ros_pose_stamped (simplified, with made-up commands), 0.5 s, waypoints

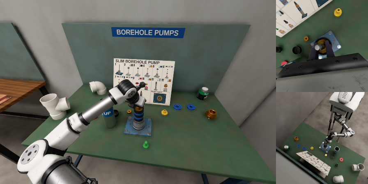R 729 44 201, 47 -20 -86, -39 -92 0, 22. Base. Head 5 36. Camera 257 8 648, 81 7 -59, 9 -100 0
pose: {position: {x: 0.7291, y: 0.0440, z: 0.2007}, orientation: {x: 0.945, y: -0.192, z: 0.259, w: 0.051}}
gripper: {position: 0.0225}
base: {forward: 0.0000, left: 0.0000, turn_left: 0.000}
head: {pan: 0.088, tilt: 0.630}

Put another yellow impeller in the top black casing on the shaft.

pose: {position: {x: 0.7293, y: 0.0437, z: 0.1990}, orientation: {x: 0.946, y: -0.192, z: 0.257, w: 0.049}}
gripper: {position: 0.0395}
base: {forward: -0.0002, left: 0.0001, turn_left: 0.000}
